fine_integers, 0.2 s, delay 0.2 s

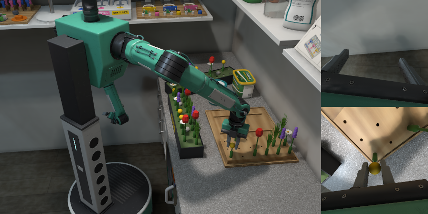R 126 -773 1011, -1 0 -100, 22 -97 -1, 26. L 330 286 587, 24 86 -44, 59 -49 -64, 110. Base. Camera -894 -1175 1939, 65 52 -56, 62 -79 -2
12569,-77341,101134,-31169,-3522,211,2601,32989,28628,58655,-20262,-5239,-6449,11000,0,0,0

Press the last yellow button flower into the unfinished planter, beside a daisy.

12587,-77452,101555,-31185,-3519,188,0,32996,28616,58639,-20263,-5240,-6450,11000,0,1,3
